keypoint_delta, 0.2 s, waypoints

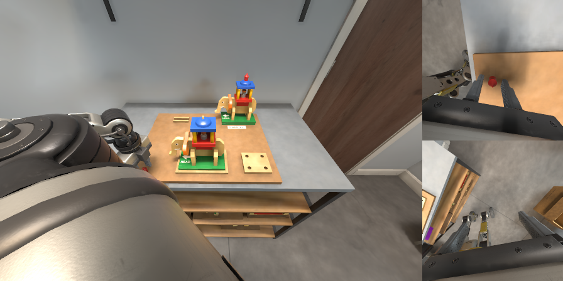R 433 159 -44, 0 100 0, 72 0 -69, 110. L -242 432 287, 0 100 0, 26 0 96, 38. Base. Head 44 45. Camera 1318, 0 71 71, 100 0 0

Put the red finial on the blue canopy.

R500499500 L500500500499500500500501500 B500500500
